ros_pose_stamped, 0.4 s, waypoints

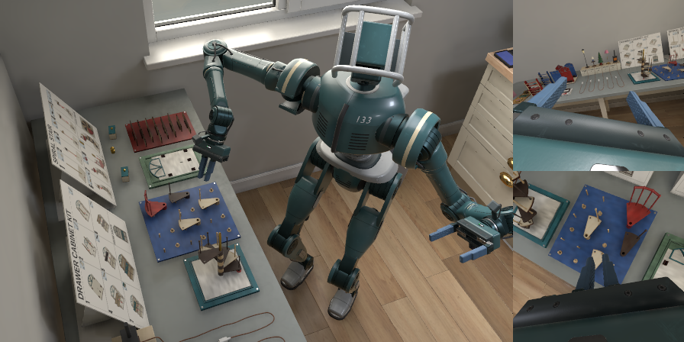R 403 -331 136, 52 5 -85, 10 -100 0, 15. L 319 435 287, 86 -51 -7, -49 -77 -41, 110. Base. Camera 1294 454 1411, -58 -38 -73, -58 82 4
right_pose: {position: {x: 0.4033, y: -0.3308, z: 0.1362}, orientation: {x: -0.961, y: -0.046, z: -0.274, w: 0.014}}
right_gripper: {position: 0.0150}
left_pose: {position: {x: 0.3188, y: 0.4349, z: 0.2872}, orientation: {x: 0.647, y: -0.340, z: 0.681, w: 0.038}}
left_gripper: {position: 0.1100}
base: {forward: 0.0000, left: 0.0000, turn_left: 0.000}

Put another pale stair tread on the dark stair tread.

right_pose: {position: {x: 0.3964, y: -0.3384, z: 0.1062}, orientation: {x: -0.961, y: -0.043, z: -0.275, w: 0.012}}
left_pose: {position: {x: 0.3193, y: 0.4350, z: 0.2869}, orientation: {x: 0.648, y: -0.340, z: 0.681, w: 0.038}}
